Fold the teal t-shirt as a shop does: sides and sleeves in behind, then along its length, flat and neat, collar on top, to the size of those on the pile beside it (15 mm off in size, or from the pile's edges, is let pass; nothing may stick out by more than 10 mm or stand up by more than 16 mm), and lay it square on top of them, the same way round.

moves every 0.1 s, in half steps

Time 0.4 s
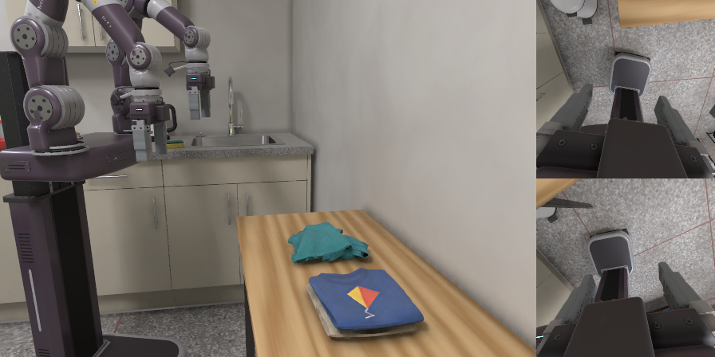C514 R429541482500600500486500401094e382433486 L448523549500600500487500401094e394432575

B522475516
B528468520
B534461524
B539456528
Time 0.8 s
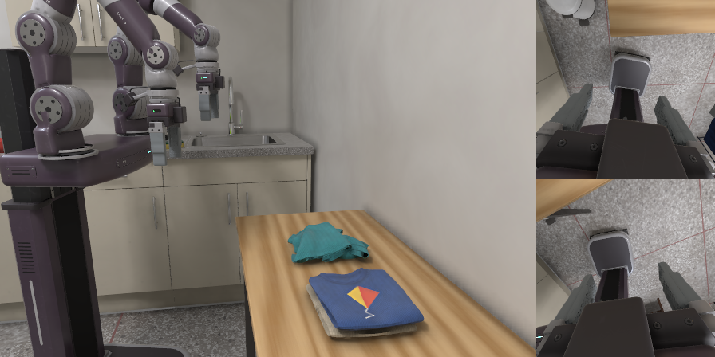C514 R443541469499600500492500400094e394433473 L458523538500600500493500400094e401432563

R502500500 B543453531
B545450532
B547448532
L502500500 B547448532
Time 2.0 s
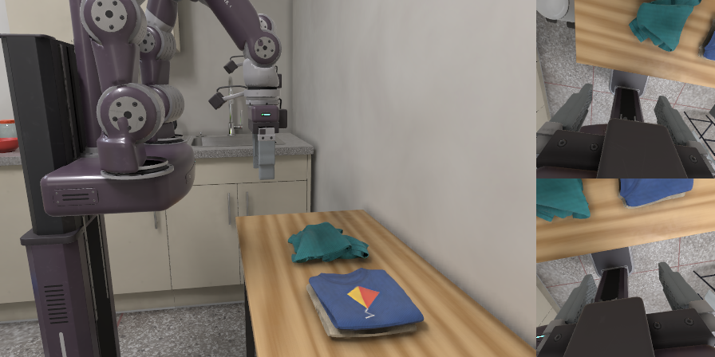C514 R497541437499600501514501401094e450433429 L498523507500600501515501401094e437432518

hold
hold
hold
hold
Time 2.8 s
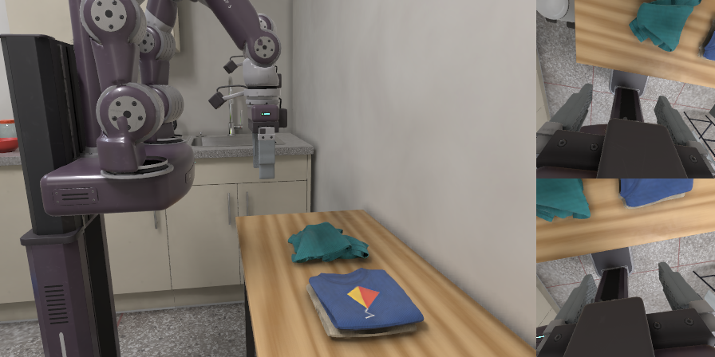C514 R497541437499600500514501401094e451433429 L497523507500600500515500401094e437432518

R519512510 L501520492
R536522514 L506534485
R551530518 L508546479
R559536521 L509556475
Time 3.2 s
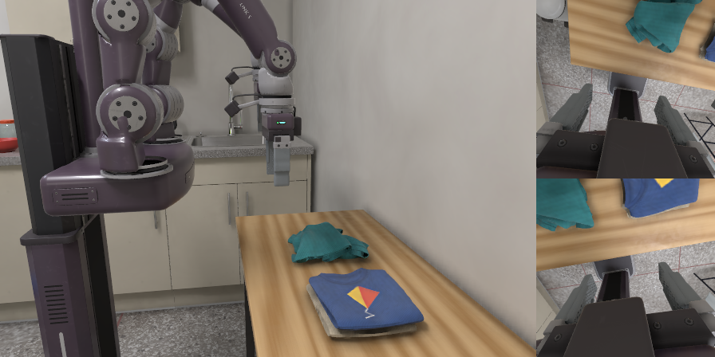C514 R506546441499600500514500401094e460436431 L499531504500600501515501401094e442434516

R565540524 L511562472
R568542526 L509564471
R568542526 L509564471
R568540526 L509564473
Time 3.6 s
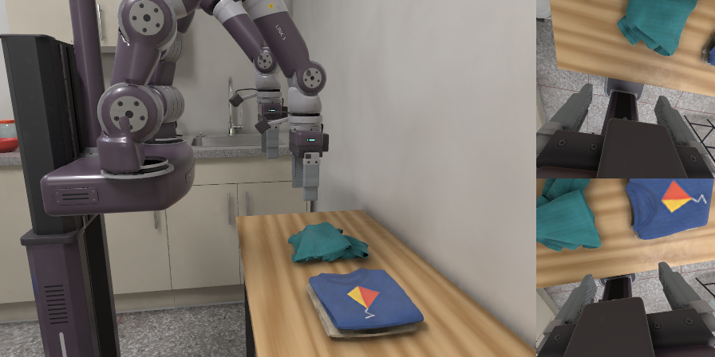C514 R520555446498600500514500401094e477443435 L501545498499600501515501401094e453438512

R568540526 L509564471498502498500
R568540526 L509564471
R566540526500500496500 L511564471
R566540526 L511564471
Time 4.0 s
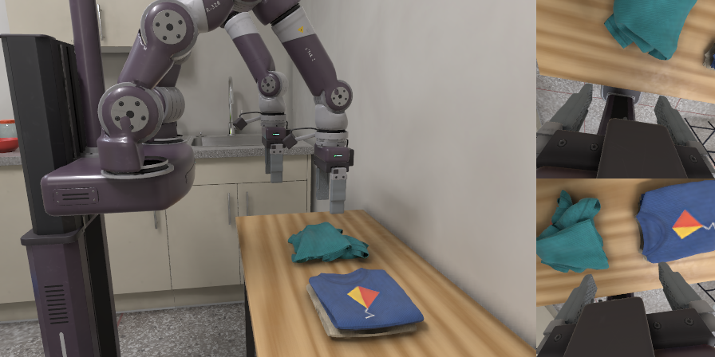C514 R534564451499600500514500401094e490453440 L504559492500600500514500401094e463445506

R568540526 L509562471
R568540526 L509564471
R568540526 L511562472
R563538525 L509558473
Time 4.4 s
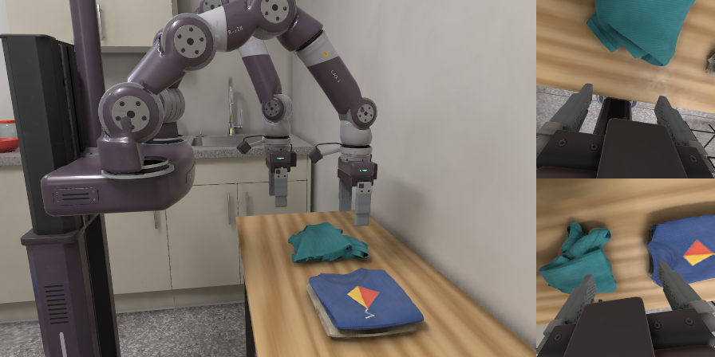C514 R549573457499600500514500401094e500465443 L506572486500600500514500401094e472454500

R555532522 L507552477
R540524517 L504540481
R528516513 L503526488
R513506506
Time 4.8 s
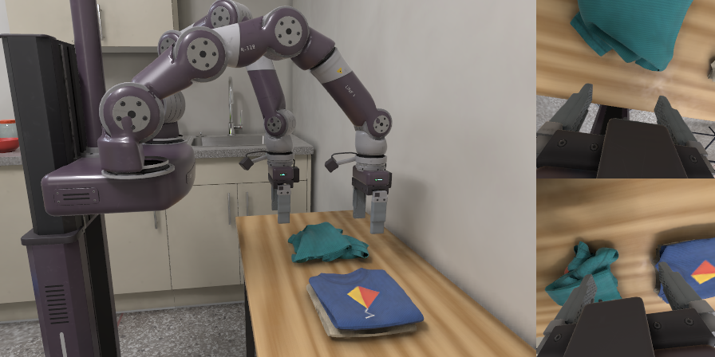C514 R557578460499600500514500401094e506475446 L507580482500600500514500401094e477461495

L498502498500502500500
hold
R498498500
hold
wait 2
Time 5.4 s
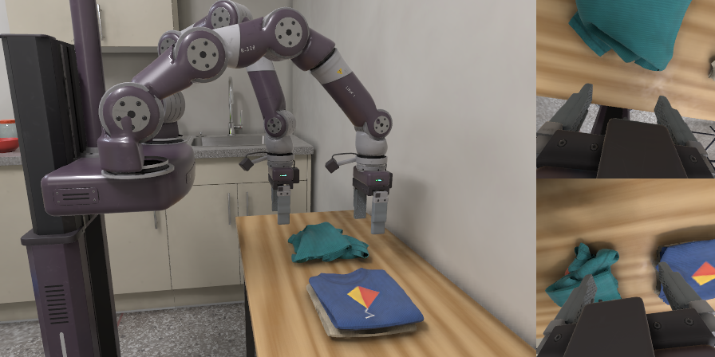C514 R557578460500600500514500401094e506476446 L507580482500600500513500401094e477461495

R498496500 L498496502
hold
L498498500
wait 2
R496500502504502500460 L498502500500500500460
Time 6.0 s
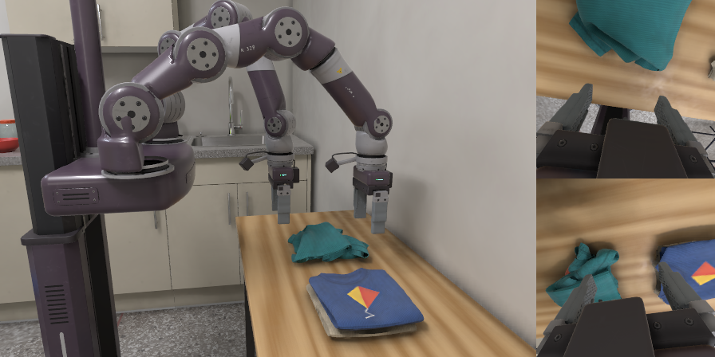C514 R557578460500600500514500401094e506475446 L507580482500600500513500401094e477461495

R494502503508502499460 L498504498500502500460
R490504501514500500474 L500508496500502500472
R488506501519500504500 L502512496500502498500
R486508504523500503500 L503514496500504498500
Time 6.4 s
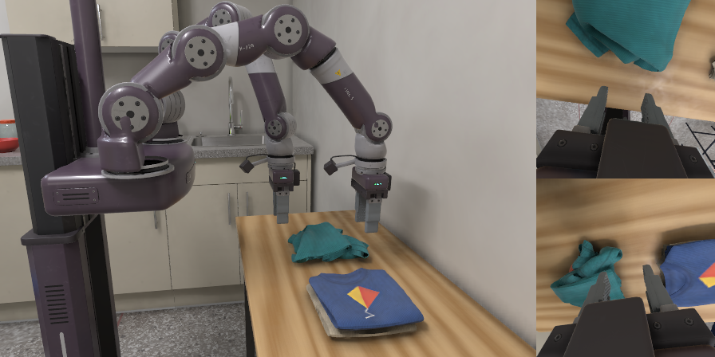C514 R556579460499600509513509401051e507475443 L508582481500600500512500401052e478463494

R484508504525500505500 L503516494500506500500
R484508504527500505500 L503516494
R484508504527500503500 L503516494500504500500
R484508504527500503500 L502516496500504500500
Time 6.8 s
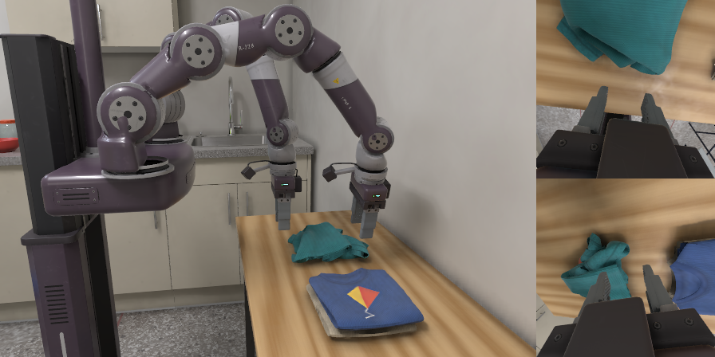C514 R553581461496596527513528405051e508476438 L509586480500600500509500400052e480466493

R484508504527500505500 L502516496500506498500
R484506504527500505500 L503516494
R484506502527500503500 L503516494498504500500
R484506504527500503500 L503516494498504500500
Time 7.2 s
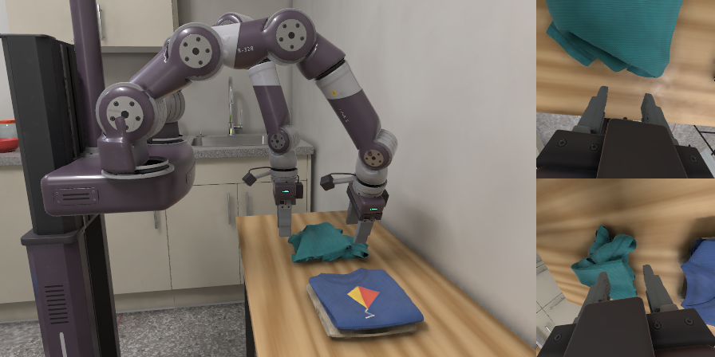C514 R550583462494589545512546412051e509479432 L510590479500600500505500400052e482469491

R484508504527500503500 L503516496500506500500
R486506504527500505500 L503516496
R484506504527500505500 L501518494500504498500
R484506504527500503500 L503516494500504498500
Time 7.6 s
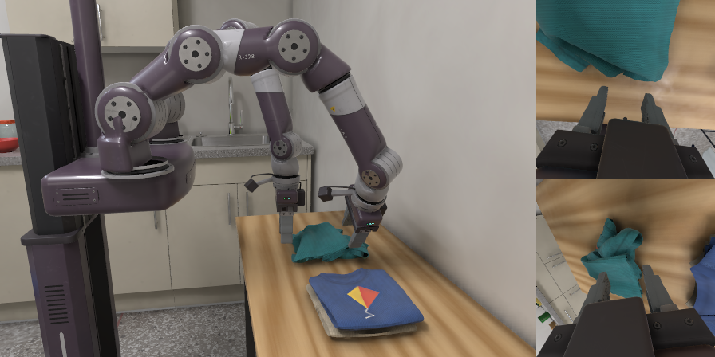C514 R548584462491578562511562422051e511484426 L511594477500600500502500400052e484473490

R484506504527500503500 L502516496500506500500
R490502503518500502500 L502514496
R494500501 L502512496500504500500
Re520494496 L500508498
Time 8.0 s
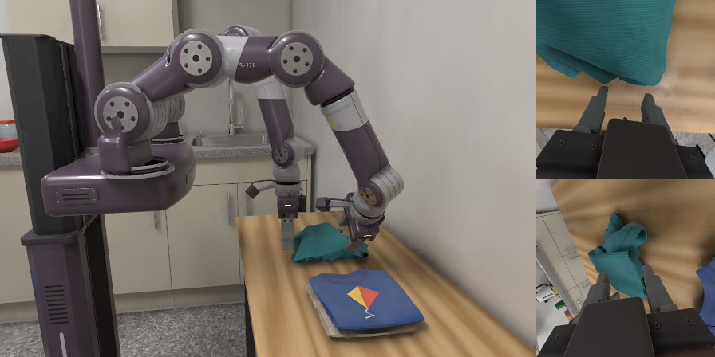C514 R546585463491570571510572431051e512489423 L512597476500600500499500400052e485476489

Re518494500
Re518494498
Re518494498
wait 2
R498502502500500498486 L498500500498500500495
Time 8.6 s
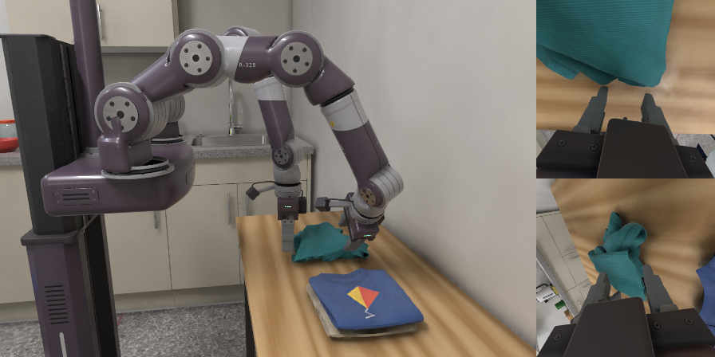C514 R546585463491570571510572431051e512489423 L512598476500600500498500400052e485477488

R496506502 L500502500
R497512504498502496500 L500504500500500498500
R495516509497502494500 L500506498
R495518511499502492500 L498508496
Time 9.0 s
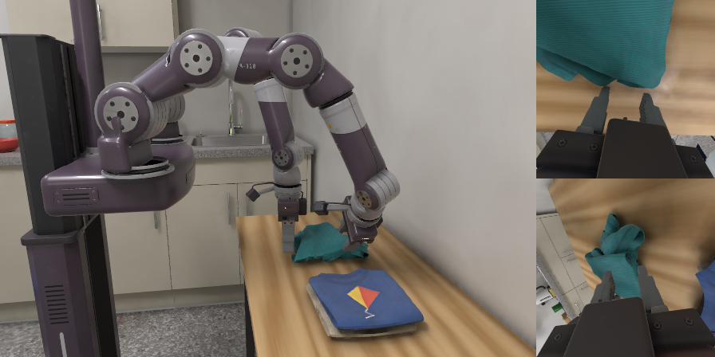C514 R546588463493571571511571430037e512490424 L512599475500600500498500400047e486478488

R494518513499502492500 L500508496
R496516515499504494500 L500508498
R496514517499504494500 L502508500
R496512519499502494500 L506508499
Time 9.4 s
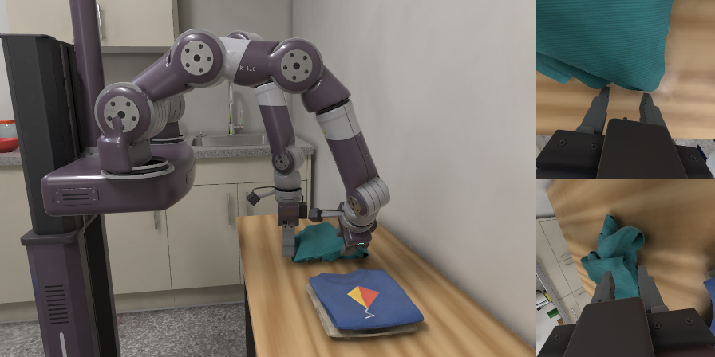C514 R545592466498571571513570430037e512491425 L512601475500600500498500400047e486480487

R496510521 L510506501
R497506523 L512506503
R497504523 L510506503
R497502523 L504508502
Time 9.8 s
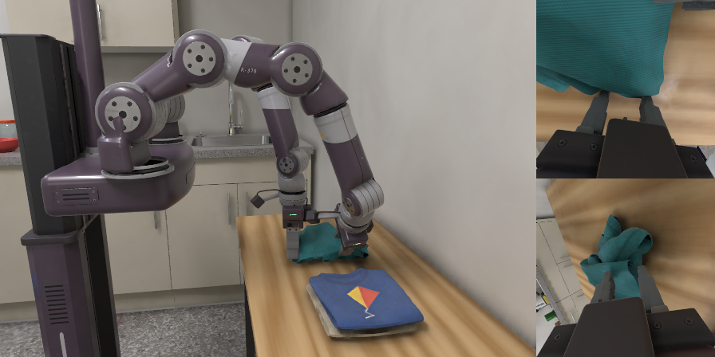C514 R545594471499571570513570430037e512493429 L515603475500600500498500400047e488482488

R496500521 L500508500
R498498516 L498506500
R497498512 L498504500
hold
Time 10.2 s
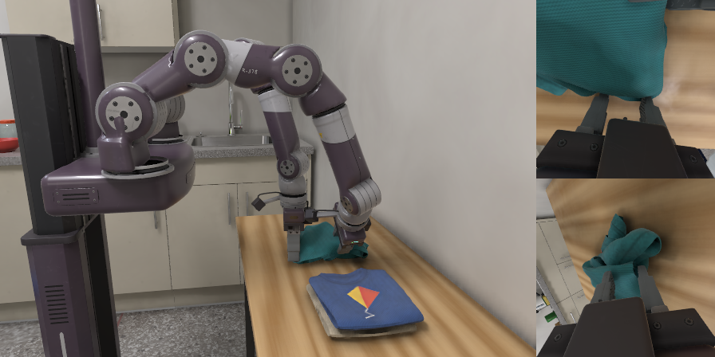C514 R545594474499571570513570430037e512493431 L515604475500600500498500400047e488483487

hold
hold
hold
R500498502499494494500 L498502502
R502500504501490488500
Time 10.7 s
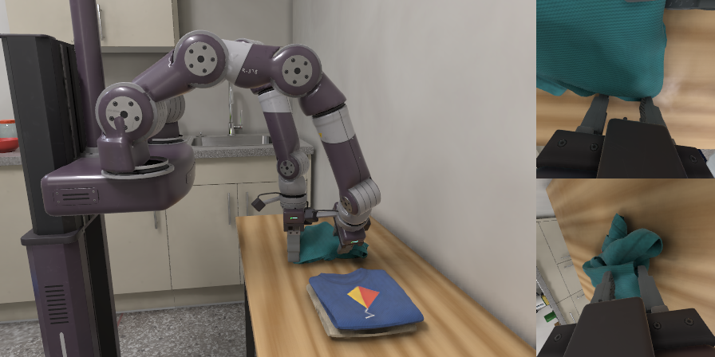C514 R545594474499571570515570430037e512493431 L515604475500600500498500400047e488484487

R503500506500486486500 L498504502
R501500506500486486500 L500504502500500500497
R501502506500486486500 L500504502500500500509
R503502506501488488500 L500506502
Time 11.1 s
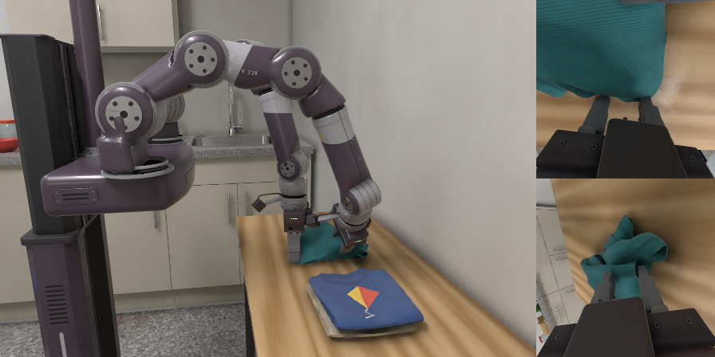C514 R546595475500571571529567432037e512494432 L515605475501600499498499400045e488484488

R502500504499492492500
L498506502
R498498502500500500500
hold
hold
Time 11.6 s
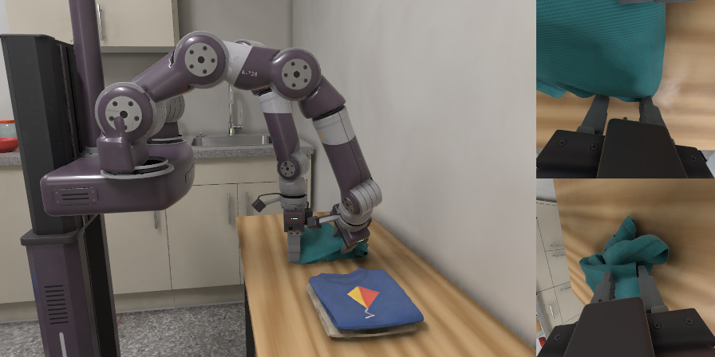C514 R546595476499571570534566433037e512495432 L516605475501600499498499400045e489484488

hold
R498500500500500500493 L498506502500500500493
hold
R498498500500500500493 L496506502502500502493
hold
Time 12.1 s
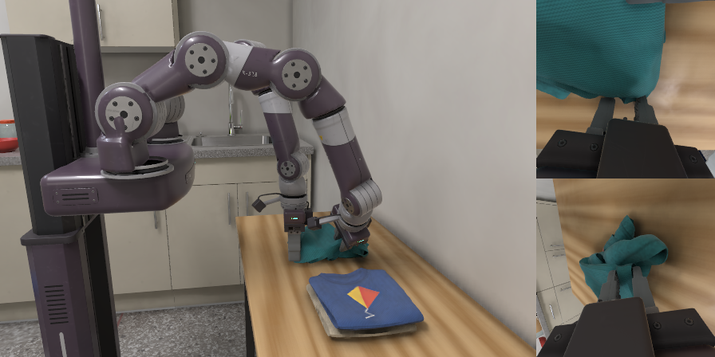C514 R546595476499571571534567433023e512495432 L516605474501600499498499400032e489484488

R498498502500500500493 L496506502500500502493
hold
R500498502500500500494 L497506504502500500493
hold
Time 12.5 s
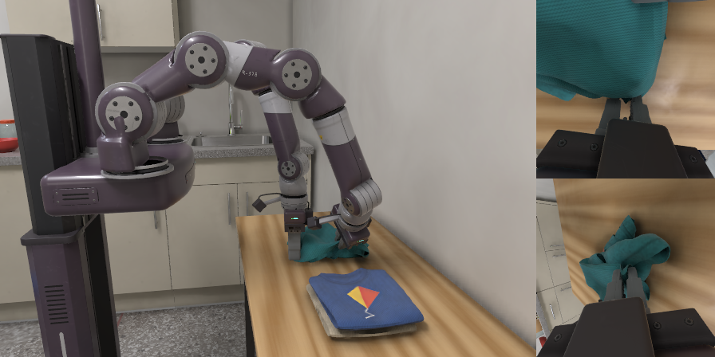C514 R546595476499571571534567433010e512495432 L516605474501600499498499400018e489484488

R498498500500500500497 L496506502500500502493
L497506504500500502500
R498498502500500500497 L497506504502500502496
hold
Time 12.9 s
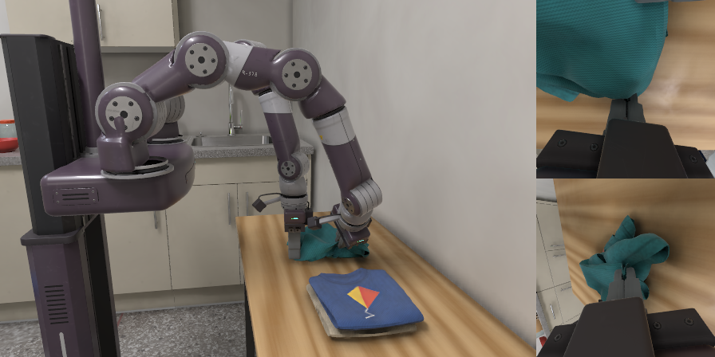C514 R546595476499571571534567434005e512495432 L516605474501600499498499400006e489484488

L496506502500500502497
R498500500500500498504
hold
hold
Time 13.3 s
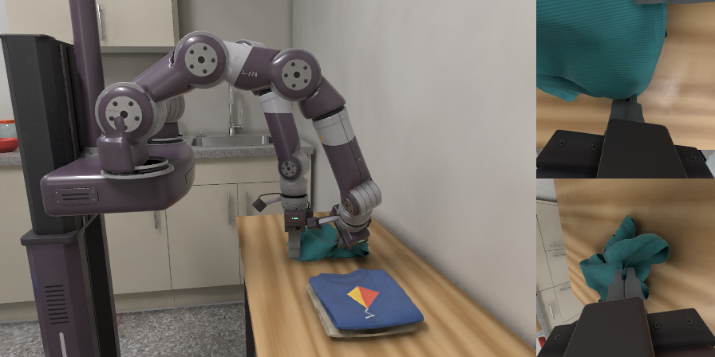C514 R546595476500571571534566434005e512495432 L516605474500600499498499400004e489484488

hold
L496504502502500500504
hold
hold
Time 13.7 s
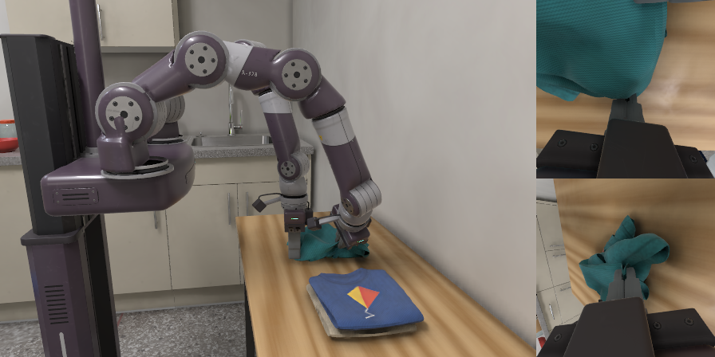C514 R546595476500571571534566434005e512495432 L516605474501600499498499400004e489484488

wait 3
L496502502
hold
hold
L496502502
hold
hold
R502492500496504500490 L494496503500500502490
R504486498494508501500 L492490503
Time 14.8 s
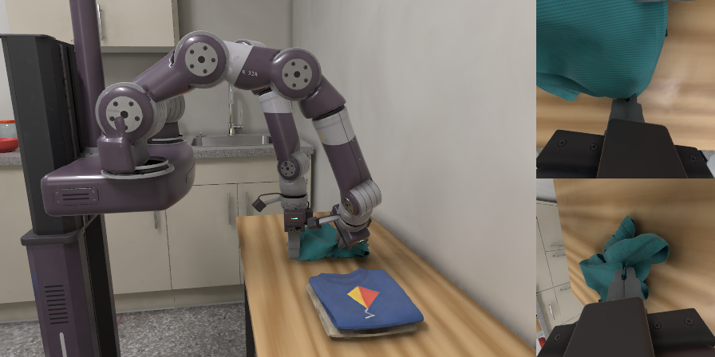C514 R546595475500571570533566433005e511494432 L516604475500600500498500400004e488484488

R506478497490512501500 L492478501
R507470495486514500500 L490468501
R511462493484518500500 L488460501
R511460493482520500500 L488456501
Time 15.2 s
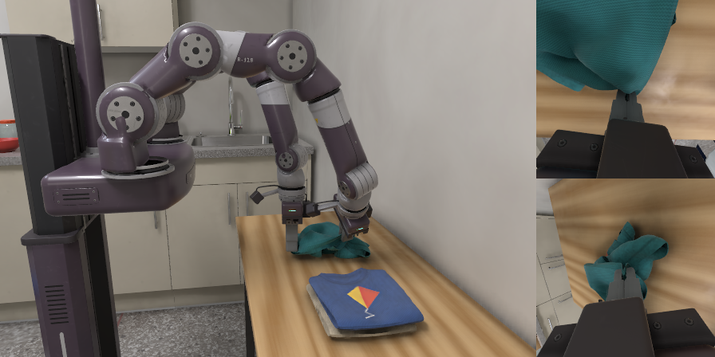C514 R548589474507577563526560424005e509485434 L514599475500600500498500400004e486478488

R509458495482518498500 L488454503500500498500
R510456497483516494500 L490452503
R510454499483512492500 L491450505502500496500
R510454499483506490500 L493448505502500496500
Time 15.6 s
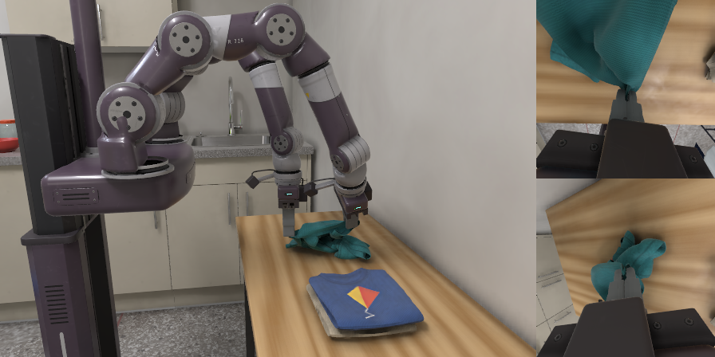C514 R551580473516584552518549415005e503474437 L512589475503600500498500400004e482469490

R510454499484504488500 L491446507501500494500
R510454499484504488500 L491446507501500494500
R510452499484504488500 L491446509502500496500
R510450499482504488500 L491444511502500496500
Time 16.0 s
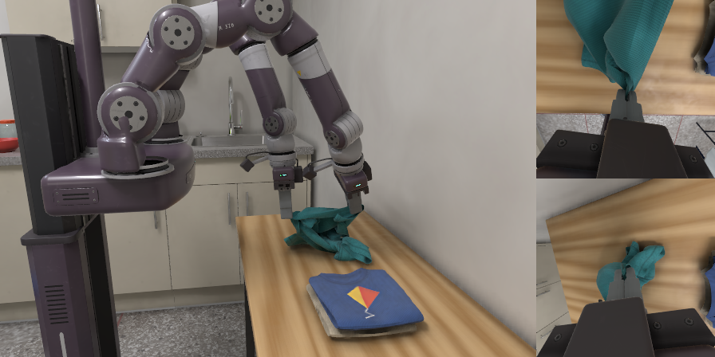C514 R553571473524587542519538410005e498465439 L511577476507600500498500400004e475460493

R510448499482504488500 L491442511502500496500
R510446499484506486500 L491440511502500496500
R510446499484506486500 L492440513502500496500
R512446499482504488500 L490438515502500496500
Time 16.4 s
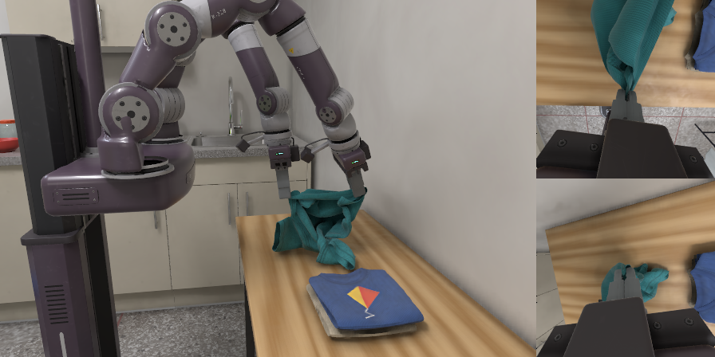C514 R554561472533589531518526405005e492456442 L510565479512599500498501400004e467451497

R512446501482504488500 L490438515502500496500
R512446501484504486500 L490438517502500496500
R510448501486504486500 L490440517504500498500
R510452501488504487500 L490444515504500498500
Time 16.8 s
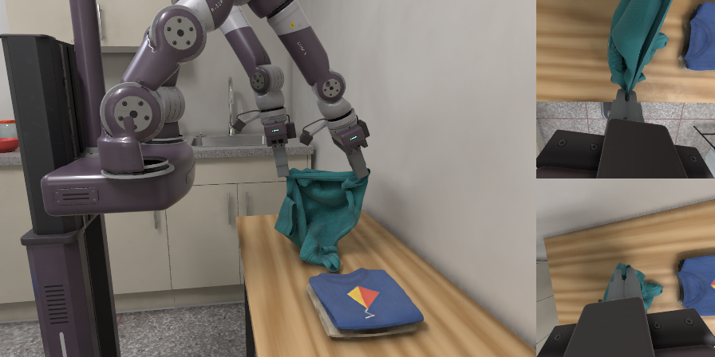C514 R555550472540590520517514402005e486449444 L510552482517599501498501400004e458443502

R510462499491502489500 L489458511
R510474497491502491500 L493472509
R510486497 L493486505
L492496503
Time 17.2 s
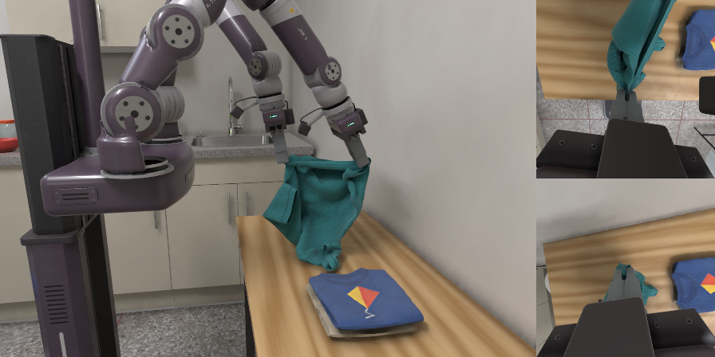C514 R556545472544589514515508402005e483447445 L509545483519598501498502400004e454440505

hold
hold
L490500501500500502500
hold
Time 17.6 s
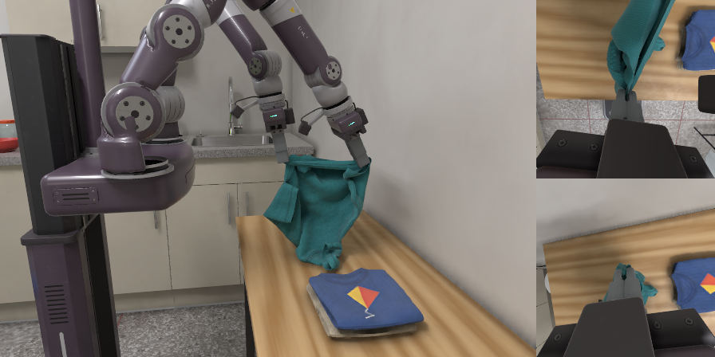C514 R556545472544589514515508402005e483446445 L510545483519598501498501400004e454440505

hold
L490502503
hold
hold
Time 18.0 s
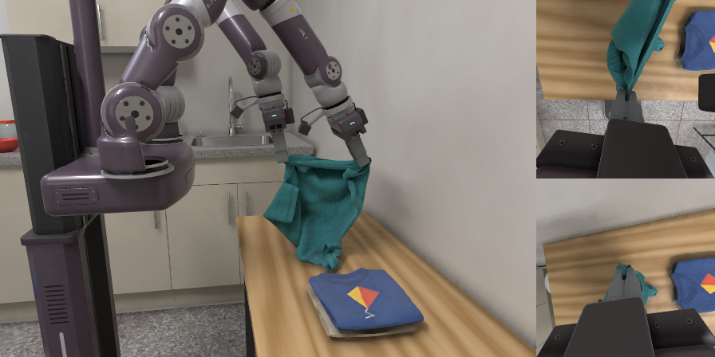C514 R556545472544589514515508402005e483446445 L510545483519598501498501400004e454440505

hold
hold
hold
hold
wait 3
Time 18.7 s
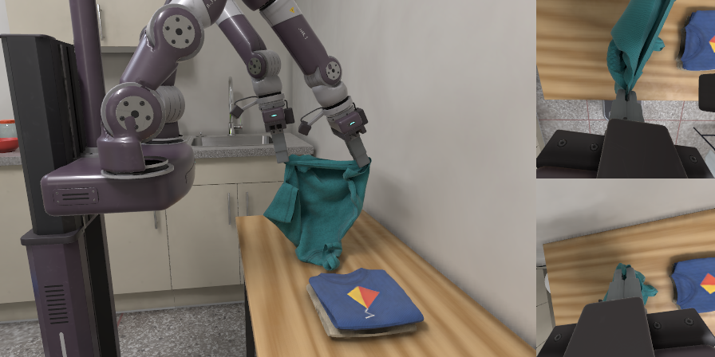C514 R556545472544589514515508402005e483446445 L510545483519598501498501400004e453440505

hold
hold
hold
hold
hold
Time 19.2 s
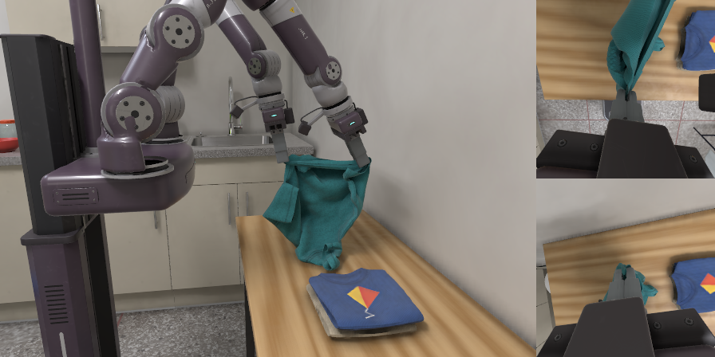C514 R556545472544589514515508402005e483446445 L509545483519598501498501400004e453440505

R505502509500496496500 L492506513
R505508524500492496500 L493514525501500506500
R503518544500486496500 L493522541501500508500
R503528560499480494500 L495530555501500510500
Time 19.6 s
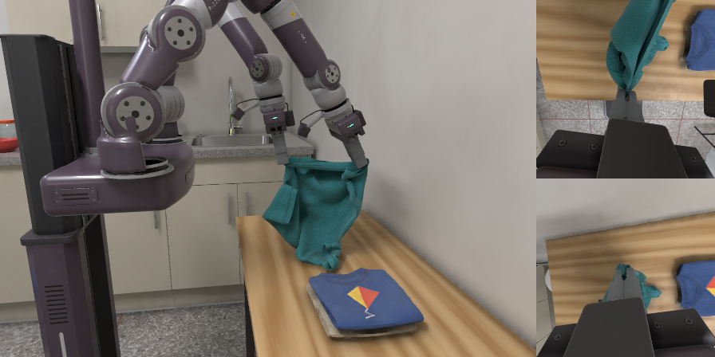C514 R555547477544588517520508402005e484448447 L510547488517598501498501400004e455441506

R503536570501476494500 L494538567501498512500
R501540576501474494500 L495544571501500512500
R499546575501476494500 L492550569501500510500
R497550573503478494500 L492552567501500510500
